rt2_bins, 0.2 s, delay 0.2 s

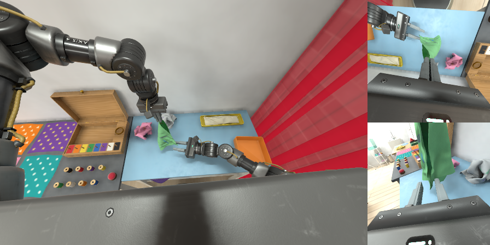R 407 15 142, 30 92 -25, 95 -31 0, 30. L 454 81 365, -6 -10 -99, 17 98 -11, 2. Base. Head -5 57. Camera 120 -6 838, 54 -5 -84, -9 -100 0

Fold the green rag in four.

0 125 120 130 128 128 128 184 127 129 128 133 126 128 254 128 128 128 128 128
